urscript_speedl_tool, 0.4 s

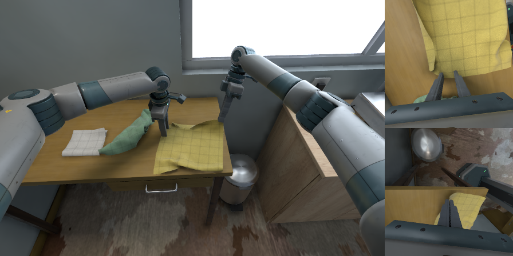R 124 584 560, -24 91 -34, 5 -34 -94, 2. L -120 628 532, -1 100 0, -10 -1 -99, 33. Base. Head -3 49. Camera 1487, 0 76 66, 100 0 0

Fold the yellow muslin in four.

speedl(in_tool([0.000, 0.000, 0.000, 0.00, 0.00, 0.00]), a=5) # right
rq_move(255) # right
speedl(in_tool([0.000, 0.000, 0.012, 0.00, 0.00, 0.00]), a=5) # left
rq_move(204) # left
set_base([0.000, 0.000, 0.000])
set_head([0.00, 0.00])
